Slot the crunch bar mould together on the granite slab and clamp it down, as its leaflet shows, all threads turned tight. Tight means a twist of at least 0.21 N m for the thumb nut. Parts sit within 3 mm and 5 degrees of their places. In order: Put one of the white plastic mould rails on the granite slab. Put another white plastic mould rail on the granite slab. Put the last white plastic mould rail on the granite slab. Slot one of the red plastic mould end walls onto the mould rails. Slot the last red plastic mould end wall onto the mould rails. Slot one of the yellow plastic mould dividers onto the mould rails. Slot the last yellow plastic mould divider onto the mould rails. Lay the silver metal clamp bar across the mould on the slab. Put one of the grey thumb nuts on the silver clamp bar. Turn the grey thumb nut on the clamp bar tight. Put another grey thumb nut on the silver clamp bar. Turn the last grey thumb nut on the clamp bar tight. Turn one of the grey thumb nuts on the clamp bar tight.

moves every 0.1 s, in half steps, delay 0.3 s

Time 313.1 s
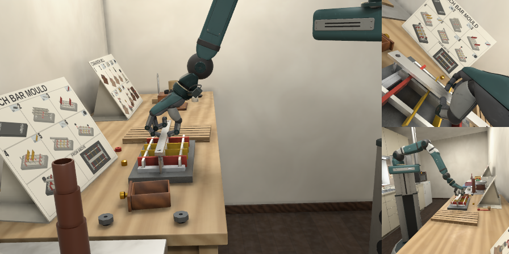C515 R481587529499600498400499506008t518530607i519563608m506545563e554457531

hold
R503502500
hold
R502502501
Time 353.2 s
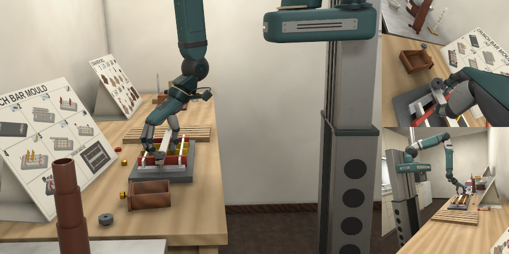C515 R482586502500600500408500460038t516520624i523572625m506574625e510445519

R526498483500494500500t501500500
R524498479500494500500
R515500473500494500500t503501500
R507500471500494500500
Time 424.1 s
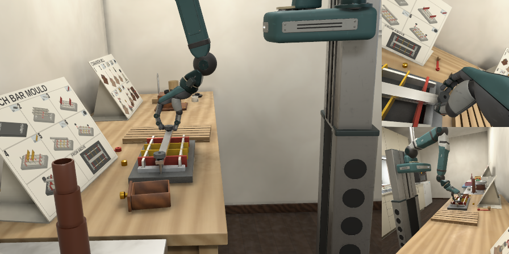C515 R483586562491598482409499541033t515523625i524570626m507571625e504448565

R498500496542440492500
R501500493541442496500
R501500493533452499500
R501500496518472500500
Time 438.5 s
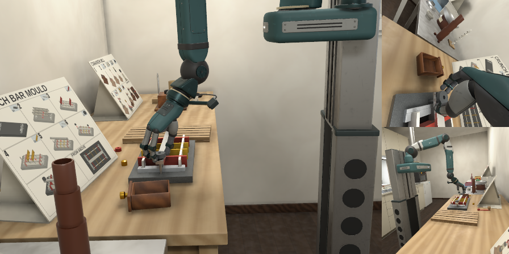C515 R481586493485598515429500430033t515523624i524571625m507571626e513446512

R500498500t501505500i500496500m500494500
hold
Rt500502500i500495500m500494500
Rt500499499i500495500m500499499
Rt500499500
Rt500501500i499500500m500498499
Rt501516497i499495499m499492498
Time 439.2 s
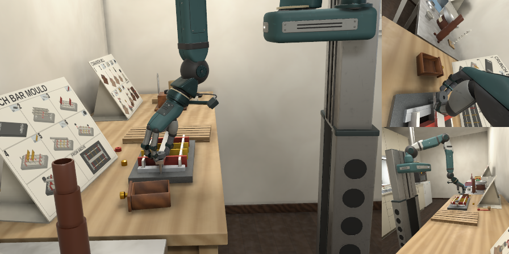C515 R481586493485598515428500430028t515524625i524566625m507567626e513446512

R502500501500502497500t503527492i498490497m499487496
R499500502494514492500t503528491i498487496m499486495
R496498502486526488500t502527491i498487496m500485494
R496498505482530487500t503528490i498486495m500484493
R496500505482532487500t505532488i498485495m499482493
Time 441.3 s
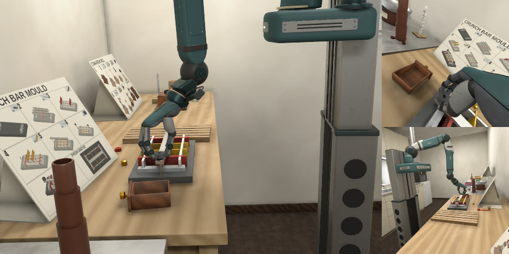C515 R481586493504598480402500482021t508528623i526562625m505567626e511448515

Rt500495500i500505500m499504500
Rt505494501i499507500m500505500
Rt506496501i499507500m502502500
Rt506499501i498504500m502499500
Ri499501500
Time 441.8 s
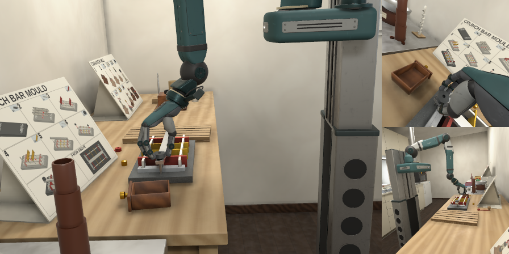C515 R481586494504598479402500482029t508524623i526567625m504571626e511448515

Ri499499500
Rt501501500
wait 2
R500494500t501489500i500512500m500512500
R500488500t500486500i500515500m500515500
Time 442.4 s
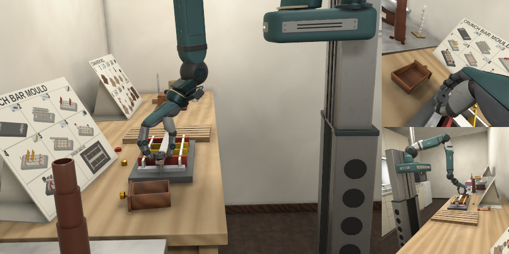C515 R481586494504598479402500482033t515522625i524571625m506571626e511448516

R500478500t500487500
R500464500
R502446501502498501500
R506430502503496500500
R516418506509488502500
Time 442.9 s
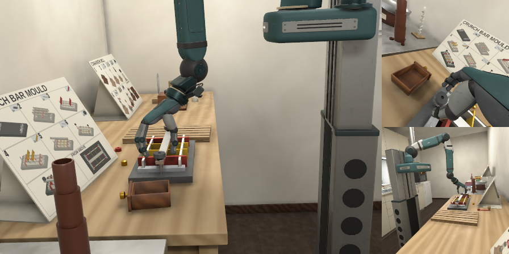C515 R481584494504598479402500482058t515511625i524584625m506584626e512445516

R528414511514480505500
R539418516519472506500
R545428518522468508500
R535446515519474506500
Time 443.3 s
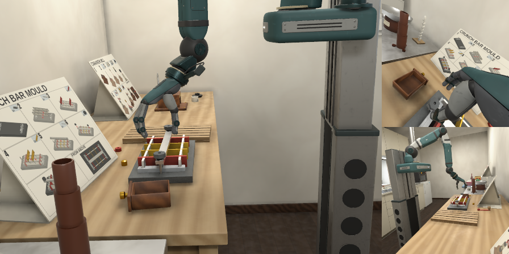C515 R481571494504598481402500480063t515508625i524586625m506586626e518430519

R522466508513482503500
R512484505
hold
hold
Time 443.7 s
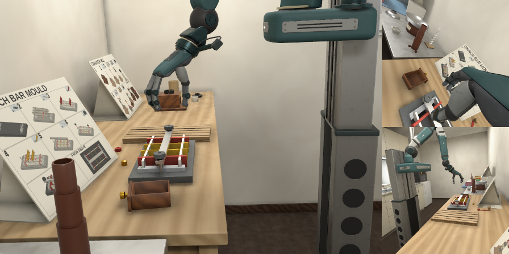C515 R490553499500600497409499458063t515508625i524586625m506586626e529415523

hold
hold
hold
hold
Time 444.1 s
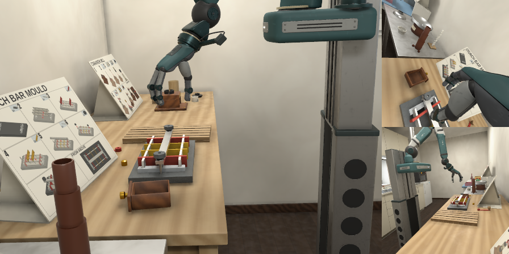C515 R492551500500600500411500455063t515508625i524586625m506586626e531412524

hold
hold
hold
hold
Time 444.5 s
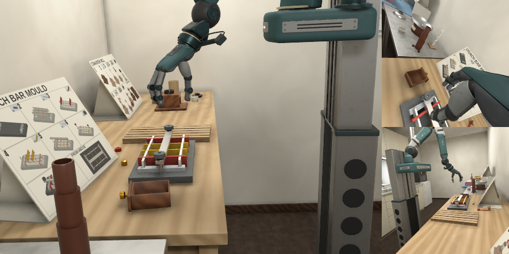C515 R492551500500600500411500455063t515508625i524586625m506586626e531412524

hold
hold
hold
hold
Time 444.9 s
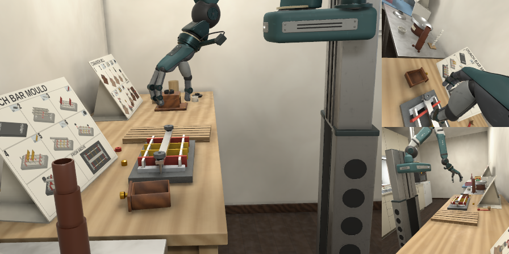C515 R492551500500600500411500455063t515508625i524586625m506586626e531412524

done
